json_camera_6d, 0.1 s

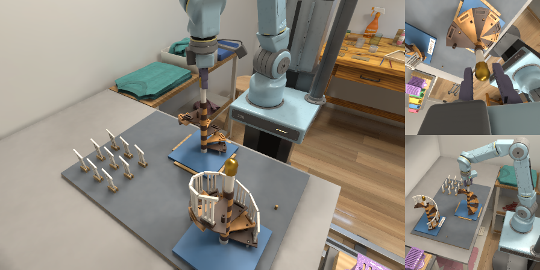R 5 -137 606, 2 77 64, -15 -63 77, 32. Base. Camera 566, -1 -77 -64
{"arm": {"position": [0.005, -0.137, 0.606], "rotation": [-0.988, 0.117, -0.104, -0.155, -0.625, 0.765], "gripper": 0.032}, "base": [0.000, 0.000, 0.000]}

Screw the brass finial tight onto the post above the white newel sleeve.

{"arm": {"position": [0.011, -0.138, 0.608], "rotation": [-0.820, 0.381, -0.427, -0.572, -0.515, 0.639], "gripper": 0.032}, "base": [0.000, 0.000, 0.000]}
